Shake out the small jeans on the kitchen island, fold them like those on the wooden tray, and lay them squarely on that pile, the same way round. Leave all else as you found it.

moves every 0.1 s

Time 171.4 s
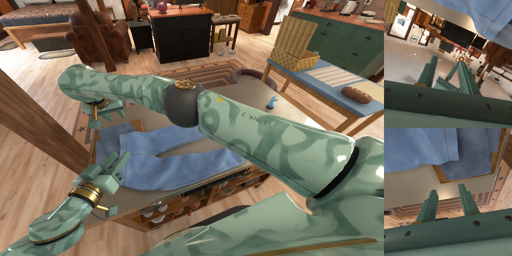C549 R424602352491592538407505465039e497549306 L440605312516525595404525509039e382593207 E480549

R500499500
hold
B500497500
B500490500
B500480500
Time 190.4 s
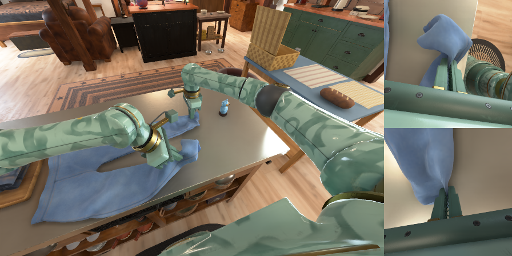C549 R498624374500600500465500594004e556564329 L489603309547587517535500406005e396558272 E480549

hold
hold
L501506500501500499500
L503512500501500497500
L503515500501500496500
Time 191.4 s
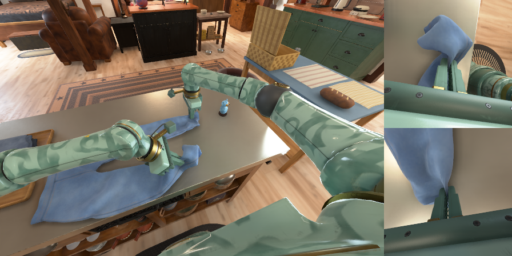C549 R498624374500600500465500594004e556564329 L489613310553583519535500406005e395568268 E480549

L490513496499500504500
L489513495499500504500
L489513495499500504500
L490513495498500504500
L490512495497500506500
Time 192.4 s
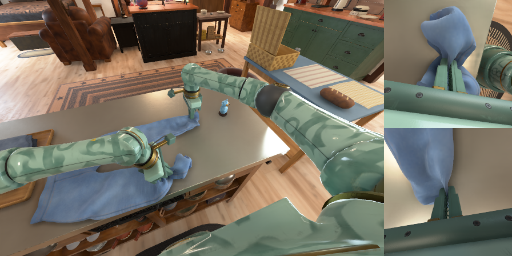C549 R498624374500600500465500594004e556564329 L478625306531594512535500406005e395565270 E480549

L494506498
L498503498499500502500
L499502499
hold
hold
R500506500
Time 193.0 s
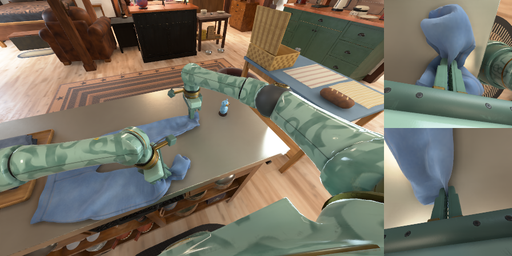C549 R498624374500600500465500594004e556564329 L477625305529595511535500406005e396564271 E480549

R500511500500500500540
R500509500
hold
hold
hold
hold
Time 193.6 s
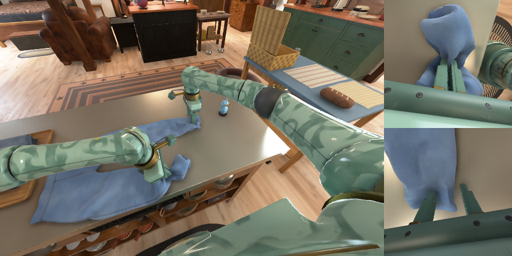C549 R498627374500600500465500594044e555566328 L477625305529595511535500406005e396564271 E480549

R500498499500500500505
R501487496
R503475493500500500506
R504468491
R503470489500500500507
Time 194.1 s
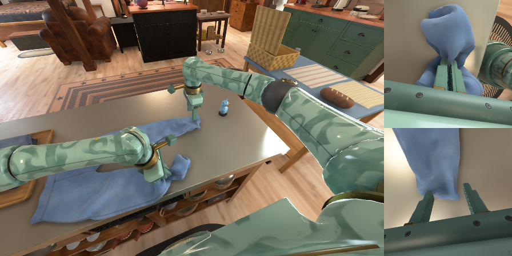C549 R499616371499600500465500594063e559562329 L477625305529595511535500406005e396564271 E480549

R505480481499500502500
R508492472498500503507
R511499467498500504500
R511500466498500504508
R510499467497500505500
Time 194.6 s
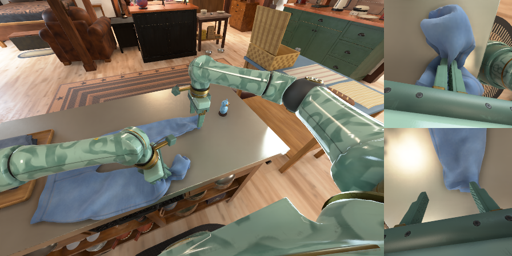C549 R503612358494600499465499594077e573560328 L477625305529595511535500406005e396564271 E480549

R509499467497500505507
R510500467498500504500
R510500466498500504508
R510500466497500504500
R510500467497500505507
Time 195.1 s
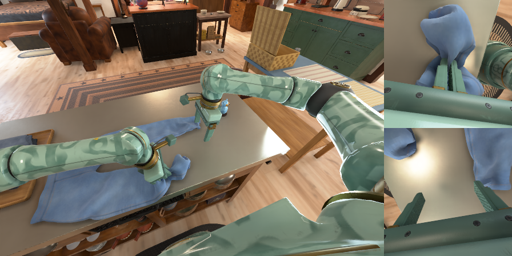C549 R509611340485599495465500594100e587560324 L477625305529595511535500406005e396564271 E480549

R510499467498500505500
R509499469498500504500
R505500480
hold
R500502499
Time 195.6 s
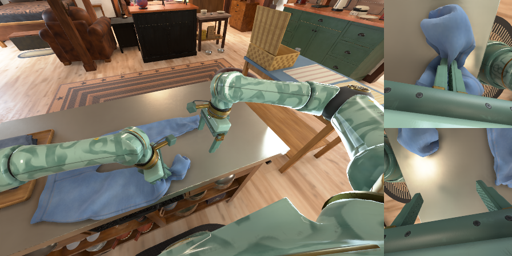C549 R512610330481598493466500594099e595560320 L477625305529595511535500406005e396564271 E480549

L500501500
R499502498499500501497
R492506492498500505497
R484510485497500510500
R480512481496500512500
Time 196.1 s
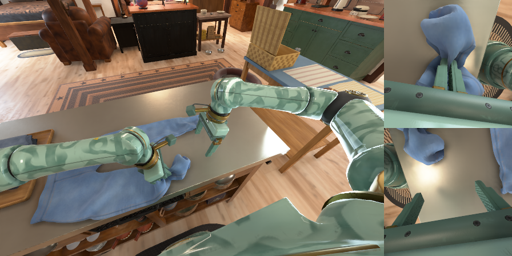C549 R509612327474596490466500594096e595563319 L477625305529595511535500406005e396564271 E480549

R480513479496500512497
R480513479496500512500
R481513481496499512500
R484512487497500508500
R488513493499500503500
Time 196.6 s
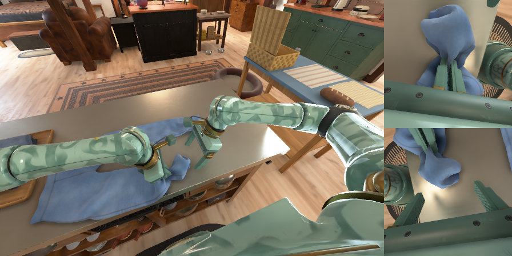C549 R499618317456588484465500594093e595572315 L477625305529595511535500406005e396564271 E480549

R490513496
R490513496
R491513496
R491513496
R491513497
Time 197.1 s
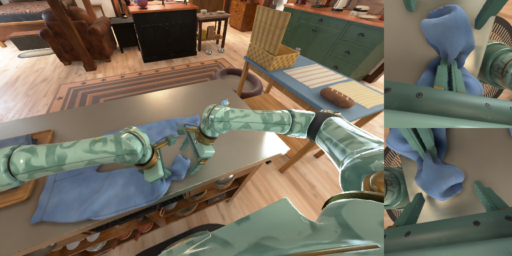C549 R494625315456588484465500594093e591577316 L477625305529595511535500406005e396564271 E480549

R491512496
R494508497
hold
hold
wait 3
R500500500
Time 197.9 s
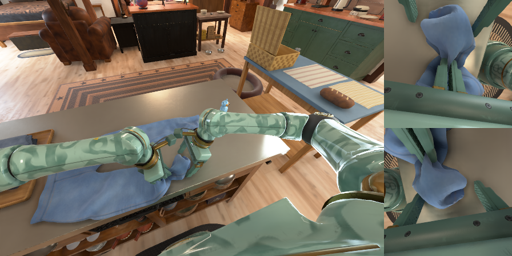C549 R491628314456588484465500594093e588579316 L477625305529595511535500406005e396564271 E480549

hold
hold
R500501500
hold
R500501500500500500487
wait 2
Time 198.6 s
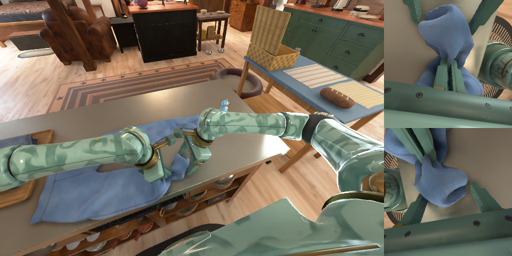C549 R491627314456588484465500594080e588579316 L477625305529595511535500406005e396564271 E480549

hold
R500501500500500500487
hold
R500501500500500500490
R500501499500500500490
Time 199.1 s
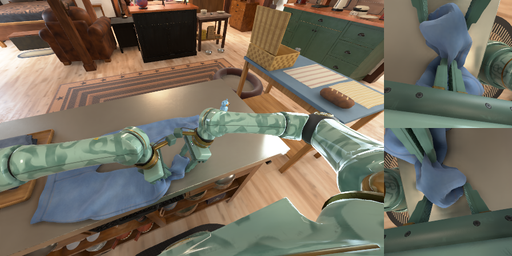C549 R491627314456588484465500594057e588579316 L477625305529595511535500406005e396564271 E480549

R500501499500500500496
hold
R500501500500500500490
R500501500500500500490
R500501500500500500497
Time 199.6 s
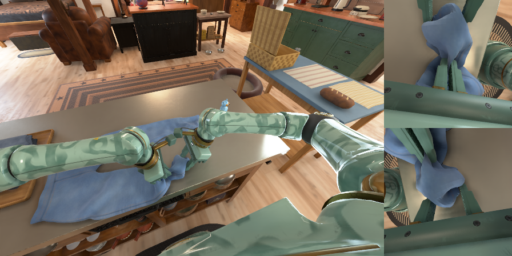C549 R491627314456588484465500594043e588579316 L477625305529595511535500406005e396564271 E480549

hold
hold
hold
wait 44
R500501500500500500490
R500501500500500500490
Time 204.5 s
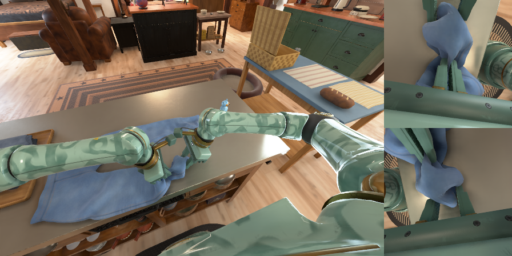C549 R491627314456588483465500594031e588579316 L477625305529595511535500406005e396564271 E480549

R500500500500500500497
hold
R500501499
R500501499500500500490
R500501499500500500490
